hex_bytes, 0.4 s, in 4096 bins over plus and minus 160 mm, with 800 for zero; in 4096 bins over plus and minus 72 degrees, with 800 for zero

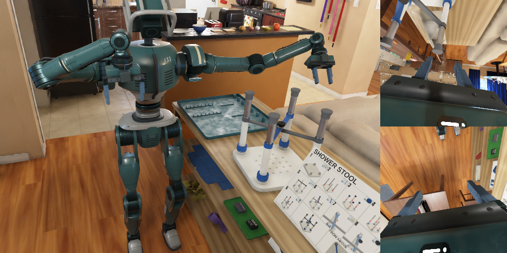R -216 430 982, 0 100 0, 93 0 36, 110. L 623 441 1284, 5 71 -70, 100 -1 6, 54. Base. Camera 909, 2 48 88, 100 -4 0

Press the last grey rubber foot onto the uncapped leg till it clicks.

done
